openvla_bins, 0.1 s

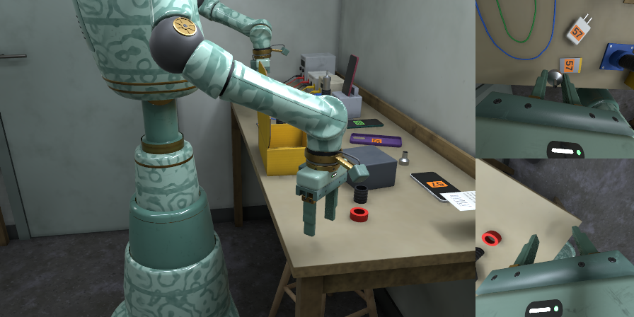R 163 124 855, 3 93 37, -66 30 -69, 66. L 102 -256 1618, 9 92 39, -6 39 -92, 28. Base. Camera 1346, -3 -92 -39

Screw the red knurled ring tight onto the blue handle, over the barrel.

128 128 128 128 128 128 153 128 128 128 128 128 128 41 128 128 139
